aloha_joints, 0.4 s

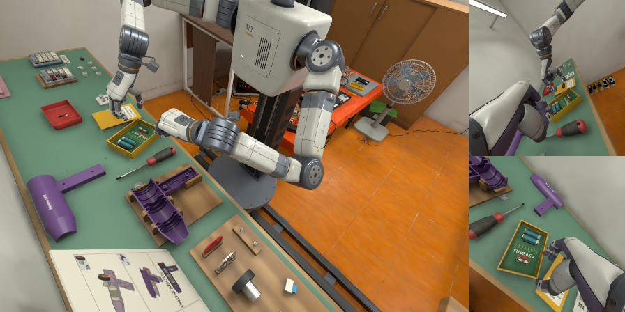R joints 98 45 -106 110 70 -66 62, 535 -157 886, -21 -4 -98, 96 15 -22, 50, tips 15 16 124, 24 83 125, 6 80 125, -10 40 66, -22 40 59. L joints 32 28 -22 107 86 -70 -38, 517 58 933, 12 -48 -87, -20 84 -50, 0, tips 21 -44 81, 18 -48 124, 6 -44 74, -10 -41 66, -22 -39 60. Torso joints 631. Base. Camera 757 511 1399, -53 -43 -73, -73 66 14
[0.567, 0.493, -0.377, 1.866, 1.496, -1.229, -0.660, 0.00, 0.021, -0.044, 0.081, 0.018, -0.048, 0.124, 0.006, -0.044, 0.074, -0.010, -0.041, 0.066, -0.022, -0.039, 0.060, 1.713, 0.785, -1.848, 1.917, 1.221, -1.153, 1.077, 0.52, 0.015, 0.016, 0.124, 0.024, 0.083, 0.125, 0.006, 0.080, 0.125, -0.010, 0.040, 0.066, -0.022, 0.040, 0.059, 0.631, 0.000, 0.000, 0.000]

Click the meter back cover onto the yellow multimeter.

[0.568, 0.493, -0.378, 1.866, 1.495, -1.230, -0.658, 0.00, 0.021, -0.044, 0.081, 0.017, -0.047, 0.124, 0.006, -0.043, 0.074, -0.010, -0.040, 0.067, -0.022, -0.039, 0.060, 1.714, 0.930, -1.887, 1.985, 1.039, -1.099, 1.178, 0.35, 0.015, 0.023, 0.124, 0.024, 0.071, 0.125, 0.006, 0.070, 0.125, -0.010, 0.040, 0.066, -0.022, 0.040, 0.059, 0.630, 0.000, 0.000, 0.000]
